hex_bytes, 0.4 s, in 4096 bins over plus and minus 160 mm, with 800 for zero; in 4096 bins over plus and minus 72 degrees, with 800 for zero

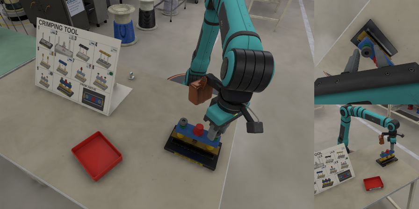R 190 437 302, 0 100 -1, -84 0 -55, 36. Base. Camera 564, 2 73 69, 100 -3 0

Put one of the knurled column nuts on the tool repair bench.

8047FD7FF802800511FFC800800800
